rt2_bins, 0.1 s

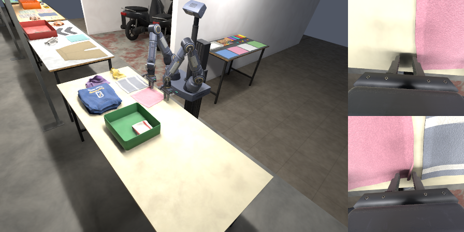R 328 -159 30, 0 0 -100, 0 -100 0, 34. L 328 87 30, 0 0 -100, 0 -100 0, 34. Base. Camera 1271 1194 1045, -53 -55 -64, -76 64 8

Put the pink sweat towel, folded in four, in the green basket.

0 128 128 128 128 128 128 176 128 129 128 128 128 128 177 128 128 128
